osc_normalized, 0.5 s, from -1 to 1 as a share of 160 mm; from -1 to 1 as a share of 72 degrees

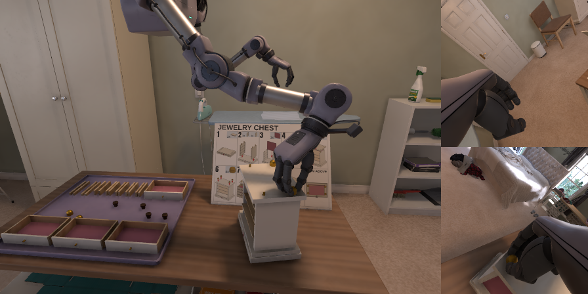R 478 -409 1027, 1 0 -100, -81 -59 -1, 11, tips 14 33 124, 21 59 125, 5 59 125, -12 43 56, -28 40 51. L 447 299 1191, 11 6 -99, -99 8 -10, 25, tips 15 -27 124, 22 -67 125, 5 -66 125, -13 -67 122, -32 -68 110. Base. Camera 429 -957 1329, -21 91 -35, 97 22 -2

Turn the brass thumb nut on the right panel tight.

[-0.002, -0.001, 0.007, 0.001, 0.000, -0.037, 1.00, -0.002, -0.050, 0.018, 0.006, 0.029, 0.013, 0.000, 0.027, 0.018, 0.000, 0.000, 0.000, 0.000, 0.000, 0.000, 0.000, 0.000, 0.000, 0.000, 0.000, 0.000, 0.48, 0.000, 0.000, 0.000, 0.000, 0.000, 0.000, 0.000, 0.000, 0.000, 0.000, 0.000, 0.000, 0.000, 0.000, 0.000, 0.000, 0.000, 0.000]
